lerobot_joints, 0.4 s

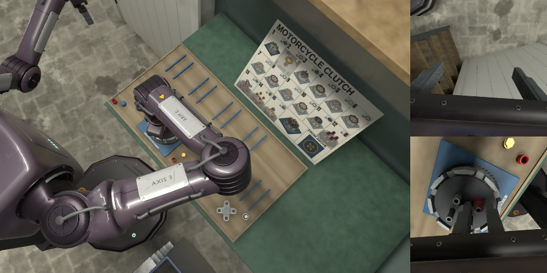R joints 96 38 -117 119 -67 -7 59, 371 -136 88, 0 0 -100, -94 -34 0, 21. L joints 26 12 8 86 18 -114 -59, 545 370 127, 0 1 -100, 50 87 0, 110. Torso joints 829. Base. Camera 221 -412 1056, 21 15 -97, 60 -80 1
{"right_j1.pos": 95.7, "right_j2.pos": 37.6, "right_j3.pos": -117.0, "right_j4.pos": 118.9, "right_j5.pos": -67.2, "right_j6.pos": -7.3, "right_j7.pos": 59.1, "right_grip.pos": 19, "left_j1.pos": 25.5, "left_j2.pos": 12.1, "left_j3.pos": 7.7, "left_j4.pos": 86.0, "left_j5.pos": 18.0, "left_j6.pos": -113.9, "left_j7.pos": -58.8, "left_grip.pos": 100, "t1.pos": 829.2, "forward.pos": 0.0, "left.pos": 0.0, "turn_left.pos": 0.0}

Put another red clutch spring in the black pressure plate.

{"right_j1.pos": 100.6, "right_j2.pos": 42.6, "right_j3.pos": -117.7, "right_j4.pos": 124.9, "right_j5.pos": -68.6, "right_j6.pos": -5.4, "right_j7.pos": 56.6, "right_grip.pos": 19, "left_j1.pos": 25.4, "left_j2.pos": 12.1, "left_j3.pos": 7.6, "left_j4.pos": 86.2, "left_j5.pos": 18.0, "left_j6.pos": -113.9, "left_j7.pos": -58.7, "left_grip.pos": 100, "t1.pos": 829.5, "forward.pos": -0.1, "left.pos": 0.0, "turn_left.pos": 0.0}
